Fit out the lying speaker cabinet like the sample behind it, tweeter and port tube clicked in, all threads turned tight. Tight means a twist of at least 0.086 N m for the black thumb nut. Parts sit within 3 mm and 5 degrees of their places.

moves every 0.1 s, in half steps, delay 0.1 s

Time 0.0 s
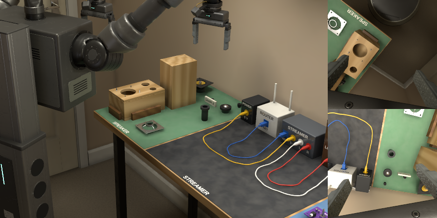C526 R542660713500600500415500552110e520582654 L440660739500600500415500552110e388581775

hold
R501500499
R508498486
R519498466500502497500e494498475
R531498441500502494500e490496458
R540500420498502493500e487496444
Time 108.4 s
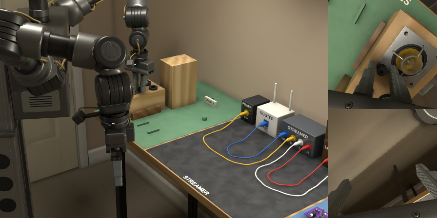C526 R472676532500600500487500599110e412592540 L477716741499600500412499547023e472611790

L500500500500374500500
L500500500500374500500
L500500500500374500500e500494497
L500500500501376499500
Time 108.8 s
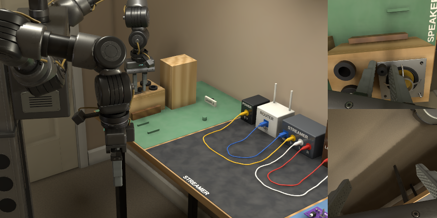C526 R472676532500600500487500599110e412592540 L477716740499600500408500462023e471611790

L500500500501376499500
L500500500500384500500e497498500
L500500500500422500500
L499498501500468500500
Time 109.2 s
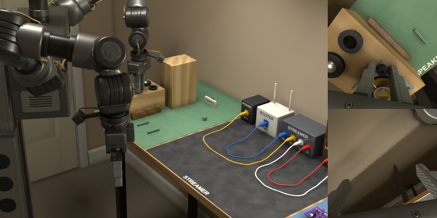C526 R472676532500600500487500599110e412592540 L477716740500600500466500406023e472610790

L499498501
hold
hold
L500500500500514500495
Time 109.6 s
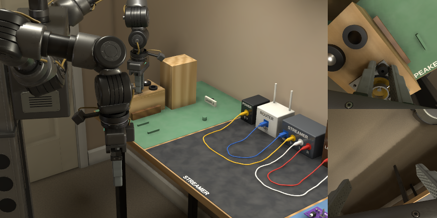C526 R472676532500600500487500599110e412592540 L477716741500600500472500404023e471610790

L500500500500532500500
L500500500500566500500
L500500500500598500495e501502501
L500500500500614500500
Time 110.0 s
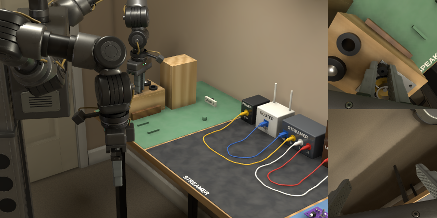C526 R472676532500600500487500599110e412592540 L477716741500600500443500418015e471610790

L500500500500618500495e501500499
L500500500500618500500
L500500500499618501500e499500501
L500500500499618501500
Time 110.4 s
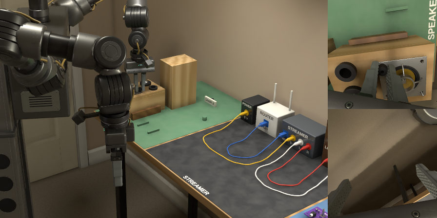C526 R472676532500600500487500599110e412592540 L477716740500600501401500487014e472610790

L499500501500618500500
L499500501500618500500e501502501
L499500501500612500500
L499500499500572500500
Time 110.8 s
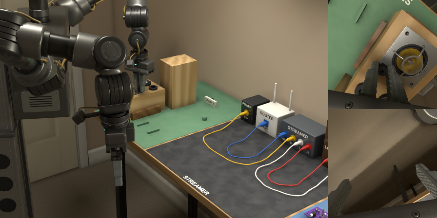C526 R472676532500600500487500599110e412592540 L477716741500600500423500564014e472611790

L497500500500530500500
hold
hold
L499500501499502501515
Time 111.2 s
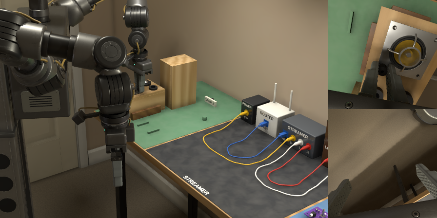C526 R472676532500600500487500599110e412592540 L477716741500600500439500579014e472611791

hold
hold
L500500500
L500496500
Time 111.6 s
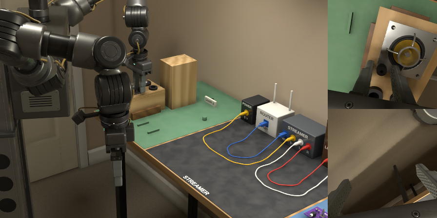C526 R472676532500600500487500599110e412592540 L477716741500600500439500580029e471612791

L500476500
L501452499501496499500e477456498
L513428495501480499500e467440494
L525416491501460501500e466438492
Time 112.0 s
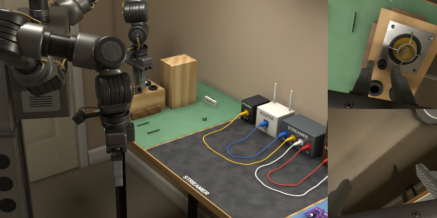C526 R472676532500600500487500599110e412592540 L477709741500600500438500578029e469608791

L544426486500434500500e477452486
L556444482500412500500e492468476
L565460481500400500500
L566466480500398500500
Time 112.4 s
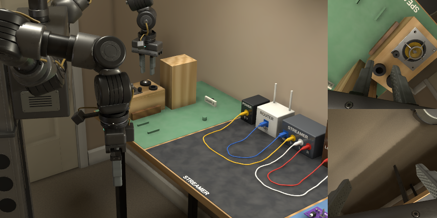C526 R472676532500600500487500599110e412592540 L487695737500600500407500538029e464597789

L566468480501398499500
L563472480503398500500
L563474483501398499500e519500463
L563478486500398500500e518502464
